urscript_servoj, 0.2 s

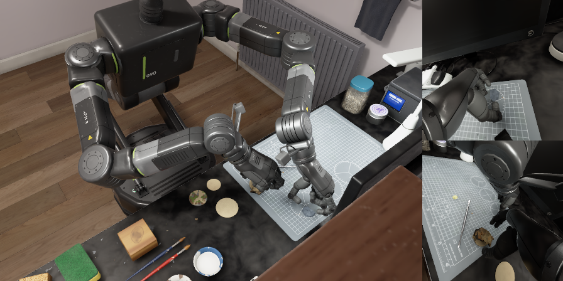R joints 90 20 -58 88 -116 77 -153, 616 5 48, -12 13 -98, 82 57 -3, 61, tips 15 9 125, 24 85 126, 6 85 125, -10 40 66, -22 39 60. L joints 109 19 -95 70 59 -62 87, 747 61 16, 11 -27 -96, -93 -36 0, 26, tips 17 -19 106, 16 -76 108, 6 -44 74, -10 -40 66, -21 -40 59. Torso joints 99. Camera 972 -411 794, -54 39 -74, 59 81 0
servoj([1.5674, 0.3563, -1.0149, 1.5375, -2.0218, 1.3498, -2.6767]) # right
rq_move(94) # right
set_thumb([0.015, 0.009, 0.125]) # right
set_index([0.024, 0.085, 0.126]) # right
set_middle([0.006, 0.085, 0.125]) # right
set_ring([-0.010, 0.040, 0.066]) # right
set_little([-0.022, 0.039, 0.060]) # right
servoj([1.9108, 0.3281, -1.6664, 1.2145, 1.0248, -1.0864, 1.5259]) # left
rq_move(186) # left
set_thumb([0.017, -0.019, 0.106]) # left
set_index([0.016, -0.076, 0.108]) # left
set_middle([0.006, -0.044, 0.074]) # left
set_ring([-0.010, -0.040, 0.066]) # left
set_little([-0.021, -0.040, 0.059]) # left
set_torso([0.099])

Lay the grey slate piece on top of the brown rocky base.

servoj([1.5599, 0.3532, -1.0211, 1.5359, -2.0297, 1.3407, -2.6751]) # right
rq_move(115) # right
set_thumb([0.015, 0.013, 0.125]) # right
set_index([0.024, 0.081, 0.126]) # right
set_middle([0.006, 0.080, 0.125]) # right
set_little([-0.021, 0.039, 0.060]) # right
servoj([1.9043, 0.3257, -1.6667, 1.2046, 1.0223, -1.0792, 1.5216]) # left
rq_move(185) # left
set_thumb([0.016, -0.018, 0.107]) # left
set_index([0.016, -0.075, 0.108]) # left
